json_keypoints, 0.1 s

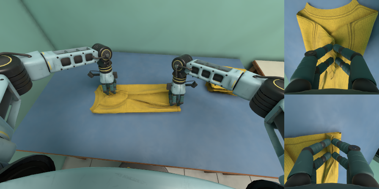R 455 -133 34, -34 -5 -94, -93 -13 34, 0, tips 18 -9 131, 19 7 132, -19 7 129, -19 -8 128. L 484 214 49, -26 -3 -97, 96 12 -26, 0, tips 19 11 131, 19 -4 132, -19 -1 130, -19 16 130. Base. Head 6 56. Camera 125 7 588, 55 5 -83, 10 -100 0
{"right": {"points": [496.2, -127.9, 146.7, 464.7, -132.0, 30.5, 446.1, -134.7, 37.4], "thumb": [18.3, -8.9, 130.5], "index": [18.6, 7.0, 132.1], "middle": [-18.6, 7.3, 128.6], "ring": [-18.6, -8.5, 128.3]}, "left": {"points": [515.2, 218.5, 164.5, 493.9, 215.6, 46.0, 474.8, 213.2, 51.2], "thumb": [18.8, 10.6, 130.7], "index": [18.6, -4.4, 132.3], "middle": [-18.6, -0.5, 130.2], "ring": [-18.6, 15.9, 129.8]}, "base": [0.0, 0.0, 0.000], "head": [0.097, 0.978]}

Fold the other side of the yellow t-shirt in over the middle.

{"right": {"points": [504.7, -126.9, 144.0, 467.2, -131.6, 29.6, 448.9, -134.2, 37.5], "thumb": [18.2, 22.2, 109.2], "index": [18.6, -37.1, 92.1], "middle": [-18.6, -28.7, 98.7], "ring": [-18.6, 28.0, 99.6]}, "left": {"points": [521.9, 219.4, 161.1, 494.4, 215.8, 44.0, 475.5, 213.4, 50.2], "thumb": [18.8, -20.8, 109.3], "index": [18.6, 39.5, 90.4], "middle": [-18.6, 37.5, 93.1], "ring": [-18.6, -25.8, 99.9]}}
